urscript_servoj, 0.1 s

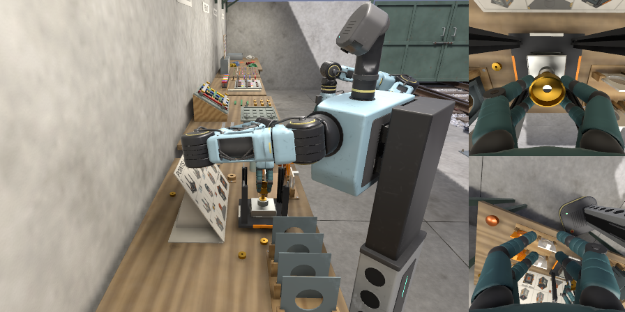R joints 125 85 -104 135 -73 102 73, 325 -293 295, 0 0 -100, -93 37 0, 29, tips 19 -23 131, 19 22 131, -19 22 131, -19 -22 131. L joints 79 37 -92 126 78 -88 -135, 333 74 137, 0 0 -100, 70 -71 0, 37, tips 19 27 130, 19 -26 131, -19 -26 131, -19 27 131. Torso joints 736. Base. Camera -319 836 676, 67 -63 -39, -69 -73 0
servoj([2.1854, 1.4791, -1.8189, 2.3520, -1.2737, 1.7862, 1.2820]) # right
rq_move(190) # right
set_thumb([0.019, -0.023, 0.131]) # right
set_index([0.019, 0.022, 0.131]) # right
set_middle([-0.019, 0.022, 0.131]) # right
set_ring([-0.019, -0.022, 0.131]) # right
servoj([1.3809, 0.6446, -1.6056, 2.2065, 1.3560, -1.5435, -2.3623]) # left
rq_move(169) # left
set_thumb([0.019, 0.027, 0.130]) # left
set_index([0.019, -0.026, 0.131]) # left
set_middle([-0.019, -0.026, 0.131]) # left
set_ring([-0.019, 0.027, 0.131]) # left
set_torso([0.736])
set_base([0.000, 0.000, 0.0000])

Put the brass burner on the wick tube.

set_thumb([0.019, -0.022, 0.131]) # right
set_index([0.019, 0.022, 0.132]) # right
servoj([1.3640, 0.6471, -1.6229, 2.2051, 1.3266, -1.5259, -2.3621]) # left
rq_move(204) # left
set_thumb([0.019, 0.019, 0.128]) # left
set_index([0.019, -0.010, 0.127]) # left
set_middle([-0.019, -0.011, 0.126]) # left
set_ring([-0.019, 0.012, 0.126]) # left
set_base([0.000, 0.000, -0.0001])
